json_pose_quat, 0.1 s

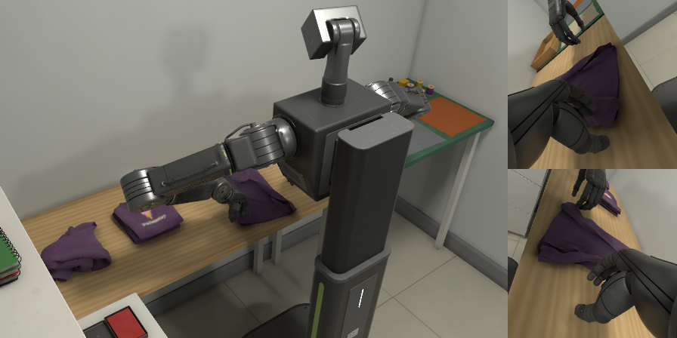R 274 -126 57, 0 0 -100, 50 87 0, 38, tips 13 14 104, 17 64 106, 3 65 105, -10 65 102, -24 67 91. L 265 139 38, 0 0 -100, -30 95 0, 38, tips 12 -14 105, 17 -65 105, 4 -65 105, -11 -65 102, -23 -67 92. Base. Camera -800 892 1181, 64 -49 -59, -59 -81 3
{"right": {"position": [0.274, -0.126, 0.057], "rotation": [0.001, -0.258, -0.966, -0.001], "gripper": 0.038, "thumb": [0.013, 0.014, 0.104], "index": [0.017, 0.064, 0.106], "middle": [0.003, 0.065, 0.105], "ring": [-0.010, 0.065, 0.102], "little": [-0.024, 0.067, 0.091]}, "left": {"position": [0.265, 0.139, 0.038], "rotation": [0.002, 0.154, -0.988, -0.001], "gripper": 0.038, "thumb": [0.012, -0.014, 0.105], "index": [0.017, -0.065, 0.105], "middle": [0.004, -0.065, 0.105], "ring": [-0.011, -0.065, 0.102], "little": [-0.023, -0.067, 0.092]}, "base": [0.000, 0.000, 0.000]}

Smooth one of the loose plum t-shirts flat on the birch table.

{"right": {"position": [0.274, -0.127, 0.057], "thumb": [0.013, 0.014, 0.105], "index": [0.017, 0.065, 0.106], "middle": [0.004, 0.065, 0.105]}, "left": {"position": [0.264, 0.137, 0.034], "rotation": [0.002, 0.135, -0.991, -0.001], "gripper": 0.037, "thumb": [0.012, -0.015, 0.104]}}
